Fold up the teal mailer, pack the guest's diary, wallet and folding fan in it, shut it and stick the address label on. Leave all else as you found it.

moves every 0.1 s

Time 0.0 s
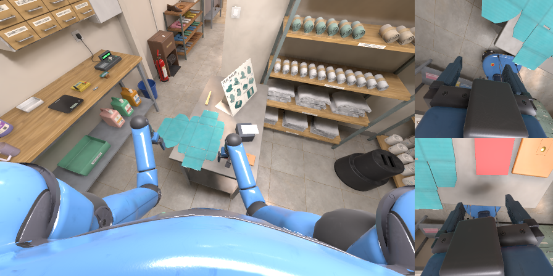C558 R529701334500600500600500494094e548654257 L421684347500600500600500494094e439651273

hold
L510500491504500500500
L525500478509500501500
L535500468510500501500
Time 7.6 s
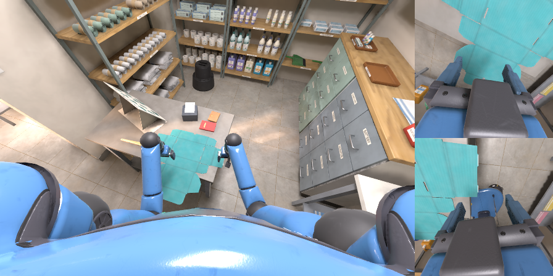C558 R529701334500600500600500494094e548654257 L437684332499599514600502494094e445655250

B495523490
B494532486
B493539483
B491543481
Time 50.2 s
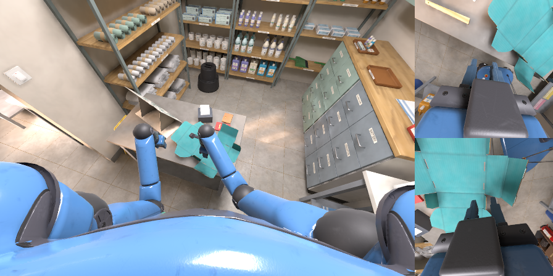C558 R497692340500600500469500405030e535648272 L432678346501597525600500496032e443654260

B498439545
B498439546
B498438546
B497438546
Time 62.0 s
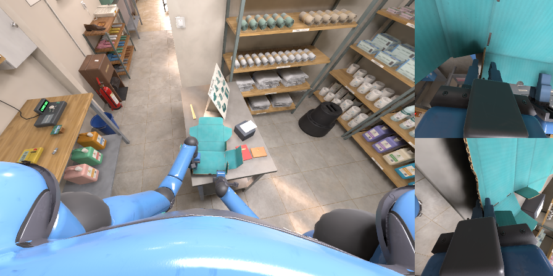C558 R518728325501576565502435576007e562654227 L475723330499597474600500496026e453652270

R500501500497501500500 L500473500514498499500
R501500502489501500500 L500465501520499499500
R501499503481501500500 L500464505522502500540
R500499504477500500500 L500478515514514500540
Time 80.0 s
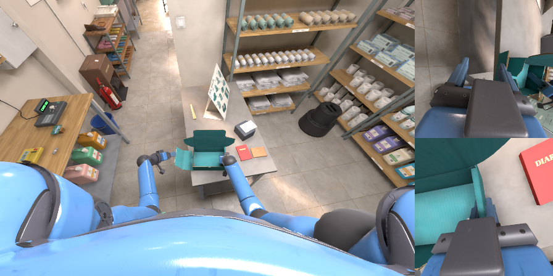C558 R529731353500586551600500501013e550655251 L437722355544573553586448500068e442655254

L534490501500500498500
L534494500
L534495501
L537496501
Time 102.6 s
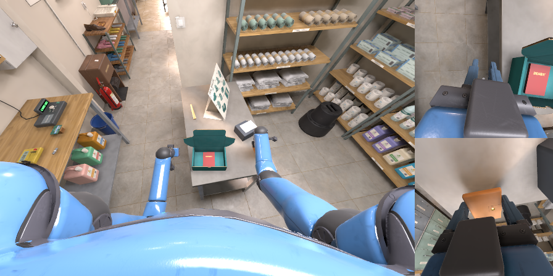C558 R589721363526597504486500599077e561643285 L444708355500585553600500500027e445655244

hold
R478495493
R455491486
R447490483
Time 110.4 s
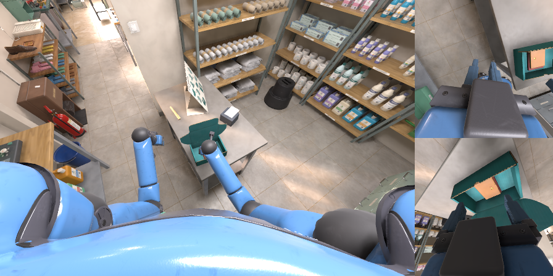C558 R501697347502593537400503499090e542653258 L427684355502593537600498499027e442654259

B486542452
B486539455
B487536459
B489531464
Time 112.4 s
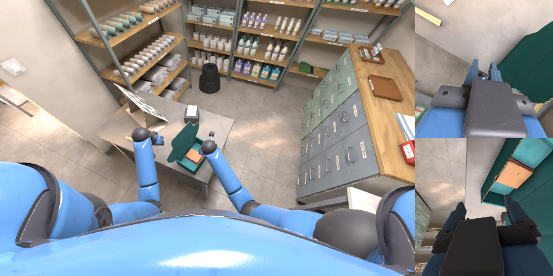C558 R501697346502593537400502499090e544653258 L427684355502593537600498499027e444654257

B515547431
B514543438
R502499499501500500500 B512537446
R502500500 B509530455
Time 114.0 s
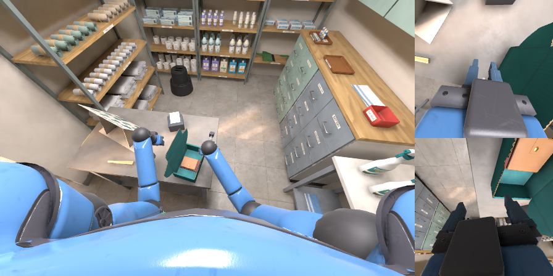C558 R501698346502593537400503499090e542652257 L427684355502593537600498499027e442653259

R500517500e500518500 L500517500e500518500
R499511500e500512500 L499511500e500512500
hold
L500500500
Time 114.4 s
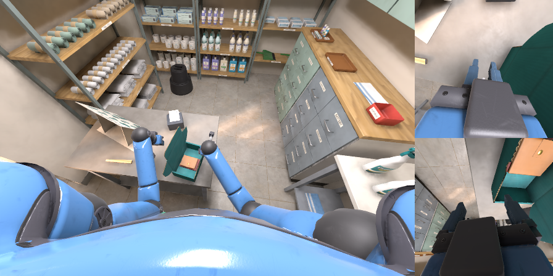C558 R501697346502593537400503499090e542653257 L427683354502593537600498499027e442654259

hold
hold
hold
R520500499 L478508497499488499519
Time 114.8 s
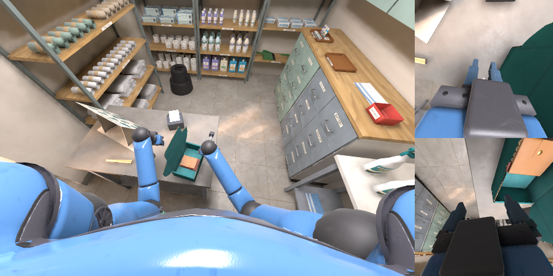C558 R501697346502593537400503499090e542653257 L427684355502593537600498499027e442654259

R539500498 L455516494498476499500
R546500497 L447519492498472499500
R545500497 L448518492498471499500
R545500497 L448518492498471499500
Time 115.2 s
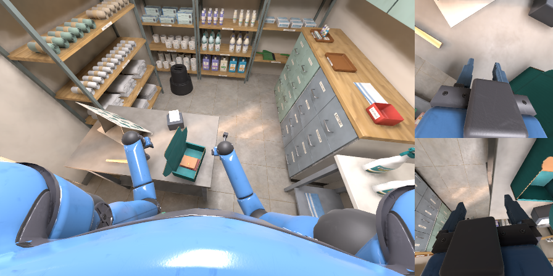C558 R522697345502593537400502499090e549655250 L403692351489594532590496542046e440654260

R542500498 L447518492498471499500
R526500499 L447518491498471499500
L447518491498471500500
L448518492498471500500
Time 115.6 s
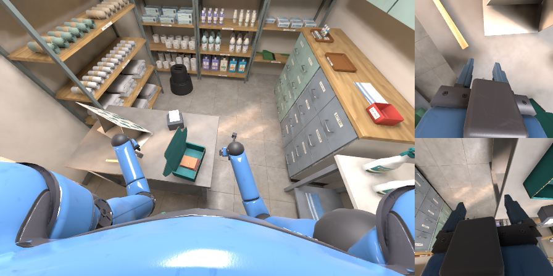C558 R531697344502593537400502499090e551655246 L380700347479595522564497577046e434653265

L448518492498471499500
L448518491497471499500
L449518491497471499500
L451517491498472499500
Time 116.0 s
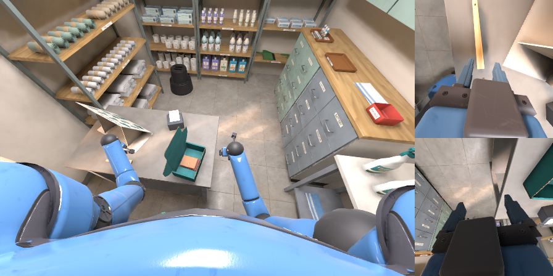C558 R531697344502593537400503499090e551655246 L358709344475596508525499597046e423648275

L456515492498475500500
L474508495499485500500
L491502498
hold
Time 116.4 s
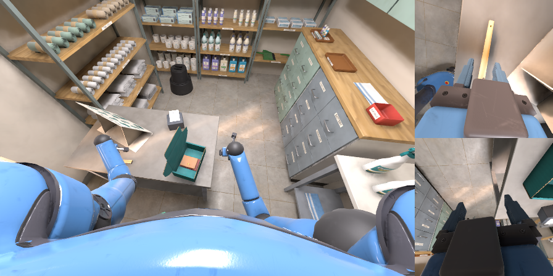C558 R531697344502593537400503499090e551655246 L349712342475597502507500600046e415643281

hold
hold
hold
hold
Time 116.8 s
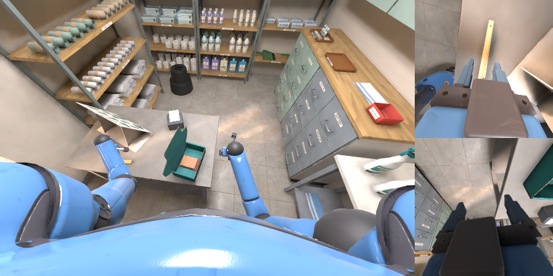C558 R531697345502593537400503499090e551655246 L348712342474597502508500600046e415643281

R500500500 L500501501
hold
hold
hold
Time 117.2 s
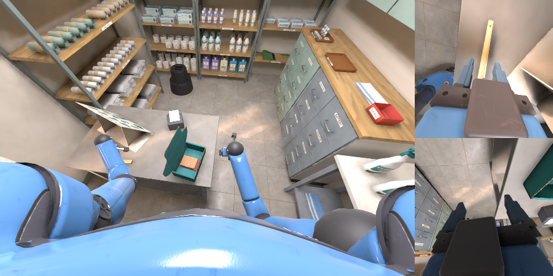C558 R531697345502593537400503499090e551655246 L348712342474597502508500600046e415643281

L498517503500499500500
L496534505
L497534503
L499523501
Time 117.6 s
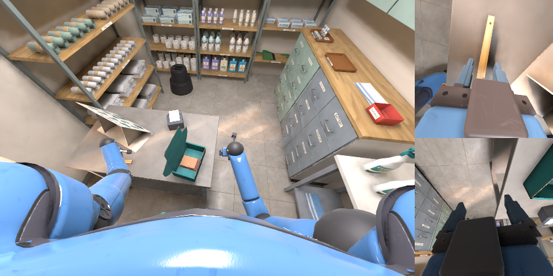C558 R531697344502593537400503499090e551655246 L347724343474597501507500600046e412639285

L501511500
L501503500
hold
L500499500500500500460
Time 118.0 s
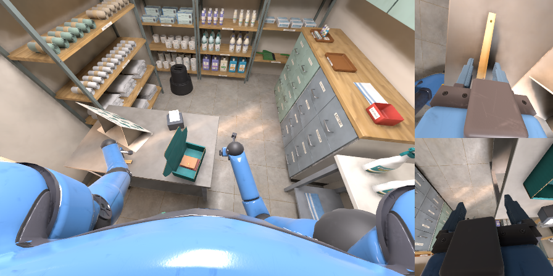C558 R531697345502593537400503499090e551655247 L347726343474597502507500600046e410638287

L500500500500500500460
L500500500500500500460
L500500500500500500462
hold
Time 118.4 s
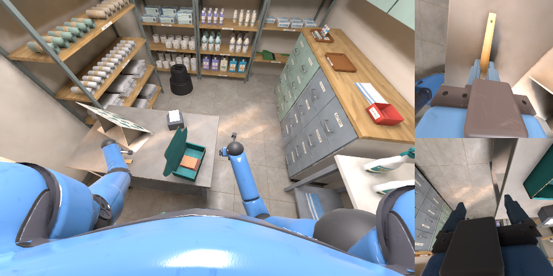C558 R531697344502593537400503499090e551655246 L347726343474597502507500600018e411638286

hold
L500499500
L500492500
L500484500
L500474500
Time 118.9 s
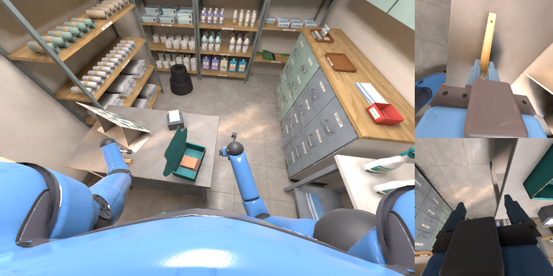C558 R531697344502593537400503499090e551655246 L347723343474597502507500600018e412640285

L500470499
L500479500
hold
L500500500
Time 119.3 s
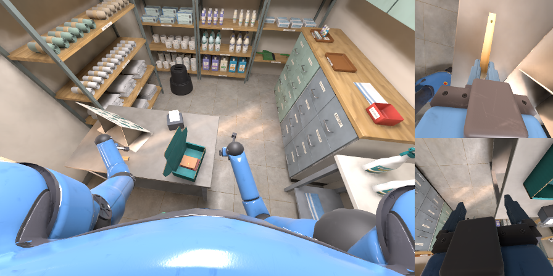C558 R531697345502593537400503499090e551655247 L347714344474597502507500600018e413641283

hold
L503498500500501500500
L519486497497508502500
L536474493494515503500
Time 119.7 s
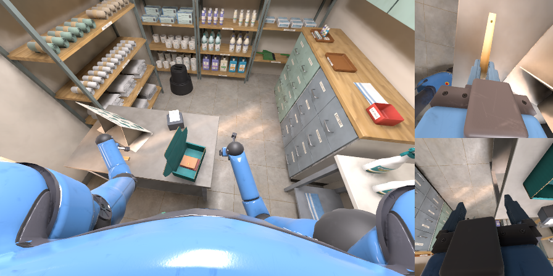C558 R532697344502593537400503499090e552655246 L351711343473596501512502599018e417643281

L544468490494516504500
L545467489494514504500
L544468489495512504500
L543469489496511505500
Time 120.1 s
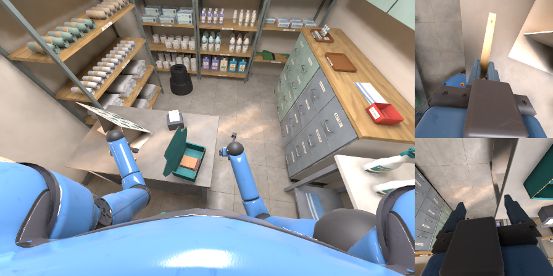C558 R531697345502593537400503499090e551655247 L367699339468595500531510595018e430651271

L542469489496512506500
L543468490497512506500
L543467490497513506500
L543466490497515507500
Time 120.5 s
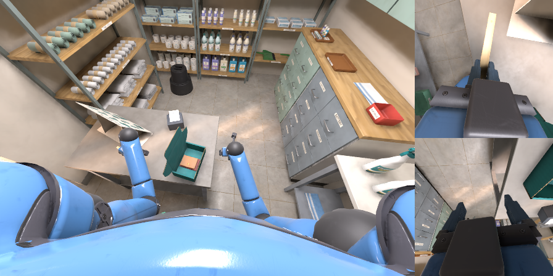C558 R531697344502593537400503499090e551655246 L389683334459591503548519586018e440654261

L543467490497518508500
L543467491496520509500
L543467493495524510500
L543467494494527511500
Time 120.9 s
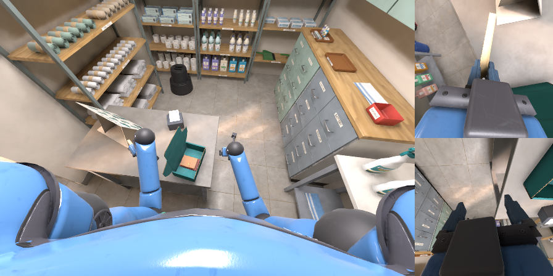C558 R531697345502593537400503499090e551655246 L408668331449585513569531566018e445655252

L544468494494529513500
L545468494494531515500
L546469494495531517500
L547471494497529517500
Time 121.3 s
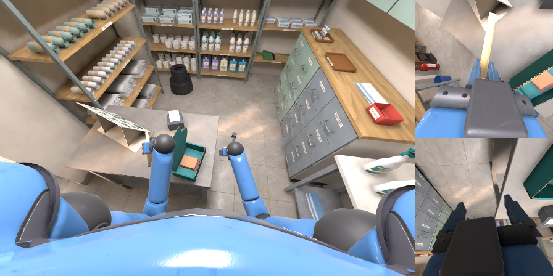C558 R531697345502593537400503499090e551655246 L428654328441574532581553527018e445655245

L549476494501526515500
L550485496504522510500
L547507503503517502500
L542529511499513495500
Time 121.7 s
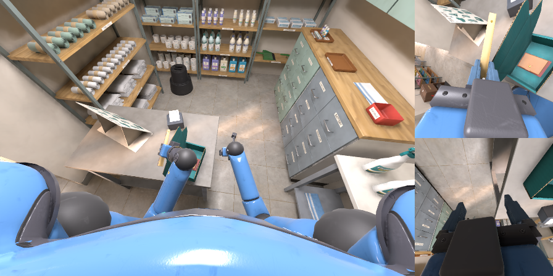C558 R531697345502593537400503499090e551655247 L449649327445564553577564503018e442655242

L533544516494510491500
L525552517490509488500
L519555516488508486500
L516556514486507485500
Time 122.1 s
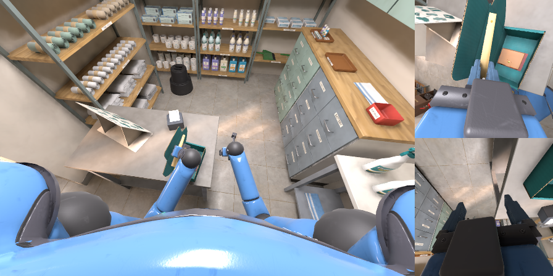C558 R531697344502593537400503499090e551655246 L460670333463578550585550485018e443655242

L515557511485505483500
L514557510485504480500
L513557510485503475500
L512552509486501472500
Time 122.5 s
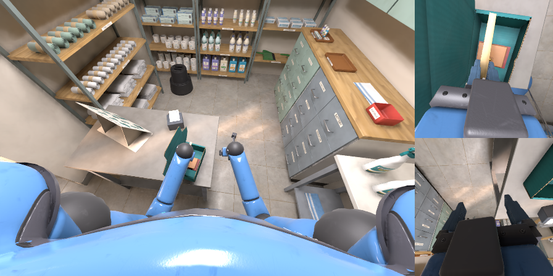C558 R531697345502593537400503499090e551655246 L466695338492595531594518471018e445655246

L508530505492500481500
L503510502
hold
hold
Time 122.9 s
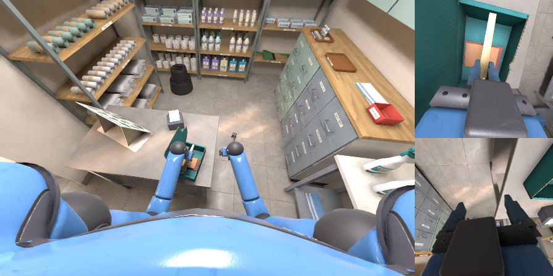C558 R531697344502593537400503499090e551655246 L469703339508597525596500470018e446655247

hold
hold
L500522500
L500542499
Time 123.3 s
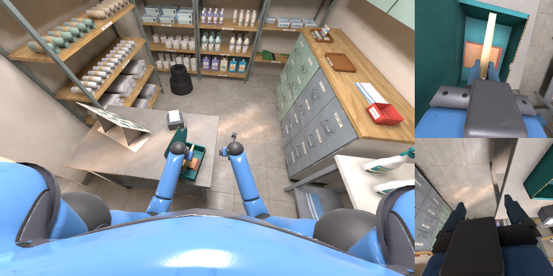C558 R531697345502593537400503499090e551655246 L468704340508597525596500471018e446655247

L500541499
L500528499500500500518
L500514499
hold
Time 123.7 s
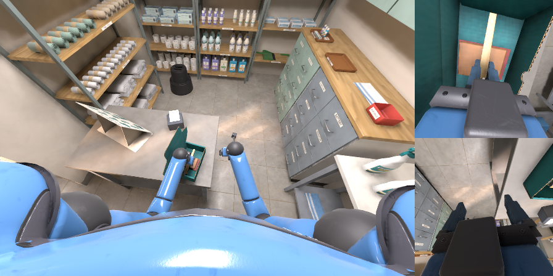C558 R531697345502593537400503499090e551655247 L469719339507597525596500471018e446655248

hold
hold
hold
hold
hold
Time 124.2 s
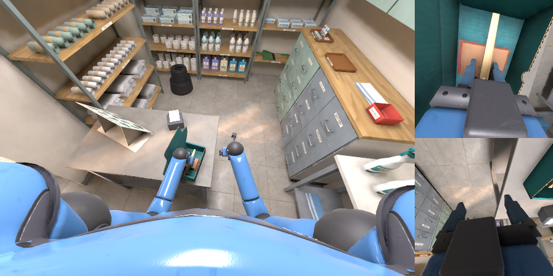C558 R531697345502593537400503499090e551655246 L469719339508597525596500471036e446655247

R500476500 L500488500
R500455500 L500474500
R500466500 L500463500
L499459497
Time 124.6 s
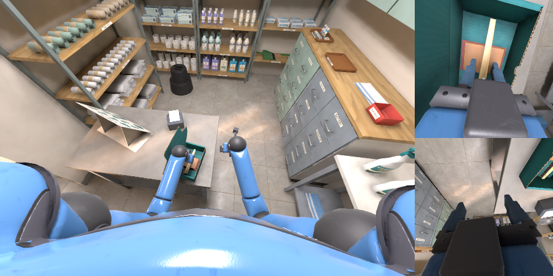C558 R531686344502593538400502499090e550655249 L469712339508597525596500471036e445655247

R500499500 L499462486
L498469473
L498472466
L498474467
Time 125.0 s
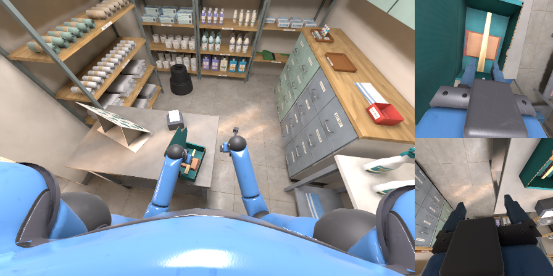C558 R531685344502593537400503499090e550655249 L468696331507597525596500471036e443655239

L499484480
hold
L500501500
hold
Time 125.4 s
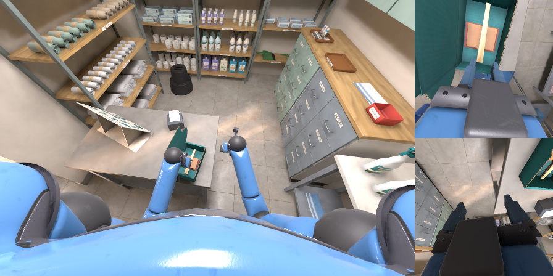C558 R531685345502593537400503499090e550655249 L468690324507597525596500471036e442655236

L500500500
hold
R500499499 L500499498
R501499499 L500499498
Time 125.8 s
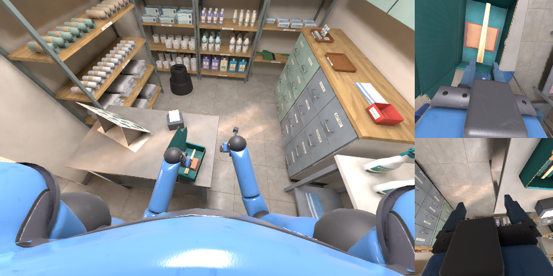C558 R531685345502593537400503499090e550655249 L468690324507597524596500471036e442655236

hold
hold
hold
B500498502
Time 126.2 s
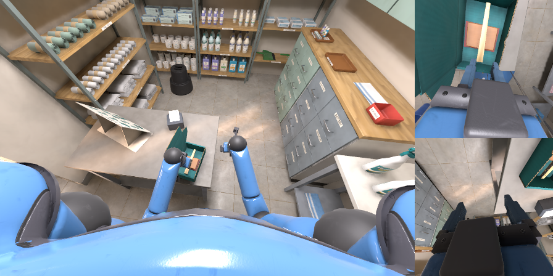C558 R532685344502593537400503499090e550655249 L467690324507597524596500471036e442655235

B498492510
B497485521
L502499499 B496477532
B495470542
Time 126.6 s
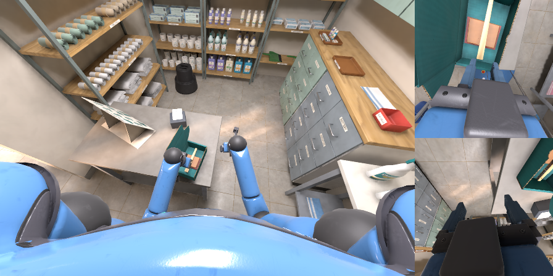C558 R532685344502593537400503499090e551655249 L468690324508597524596500471036e443655235

B493463551
B493458558
B492454564
B492451568
